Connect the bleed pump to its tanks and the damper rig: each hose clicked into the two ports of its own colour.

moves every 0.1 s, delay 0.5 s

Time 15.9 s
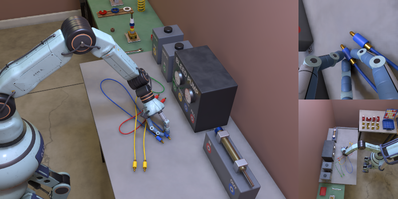C544 R523767474546571446455571554013t500483647i516504650m490500649e444653486

Ri488499495
hold
hold
R500494499500499500500
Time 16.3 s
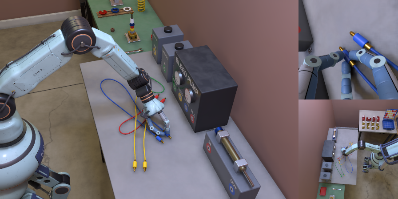C544 R523767474546571446455571554014t500483647i513503647m487503648e444653486

R500487499499497499500
R499480499498492499500
R498477500496486500500
R498476501495483500500
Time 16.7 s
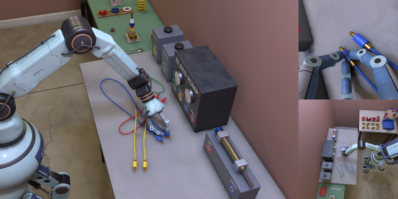C544 R523767474546571446455571554014t500483647i514503647m487502647e444653486

R498478502494483500500
R497480504494483501500
R496483507495482501500
R496487511495482501500
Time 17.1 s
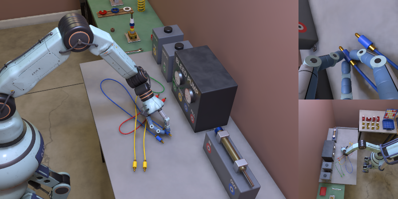C544 R523762474549570448452572551014t500483647i514503647m488502647e442649485

R495491513495482502500
R494495514495483502500
R495497515495483502500
R496500516494482503500
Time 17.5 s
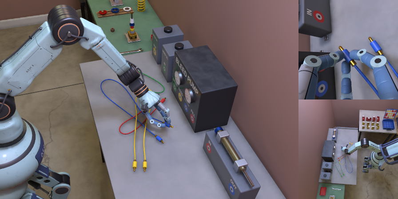C544 R522752475561566457441575531014t500483647i514504647m488502647e436640482

R497501517494482503500
R500503518494482502500
R504505517495483502500
R510508515494483502500
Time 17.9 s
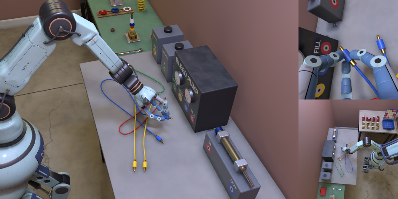C544 R521748481570565469434575508014t500483647i514504647m488502647e431634480

R517509512494483501500
R521509510495485500500
R520510508495488499500
R517508505497493499500
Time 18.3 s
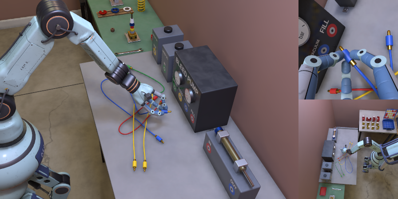C544 R520748489574566483432572484014t500483647i514504647m488502647e430633480

R512505504
R506502502
R502501501
hold
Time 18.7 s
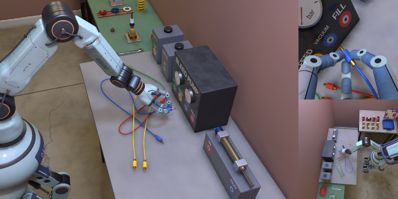C544 R526752495575566495437568462014t500483647i514504647m488502647e434637479

hold
R503501501500498502500
R506502503499496504500
R508502503498495505500
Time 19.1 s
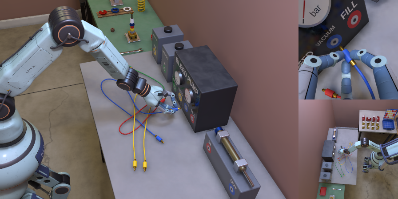C544 R532755497575566498440567456014t500483647i514504647m488502647e437641480

R508502503499496504500
R508501503500498502500
R508500503500499501500
R508500503500499501500
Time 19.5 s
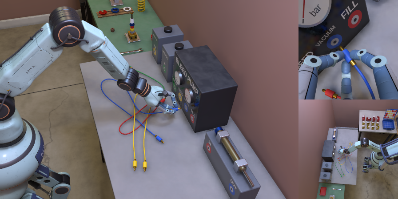C544 R532755497575566499440567455014t500483647i514504647m488502647e438641480

R507500502
R507500502
R506499502
R505499502
